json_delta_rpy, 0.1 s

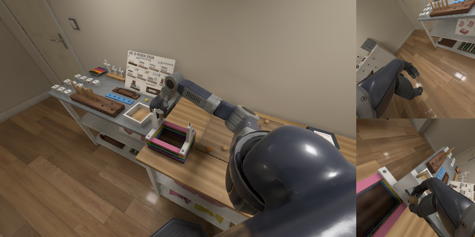R 577 -258 139, -3 -17 -99, 71 69 -14, 22, tips 15 28 124, 24 64 126, 6 65 125, -10 42 56, -22 42 51. L 386 410 251, 0 0 -100, -99 -17 0, 32, tips 15 -23 124, 23 -70 125, 7 -70 125, -10 -40 66, -22 -39 59. Base. Head -34 46. Camera 100 -45 651, 57 -39 -72, -56 -83 0

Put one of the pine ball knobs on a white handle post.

{"right": {"position": {"x": 0.3, "y": -1.0, "z": -2.3}, "rotation": {"roll": -0.2, "pitch": 0.2, "yaw": 0.0}, "grip": 0.07}, "left": {"grip": 0.34}}
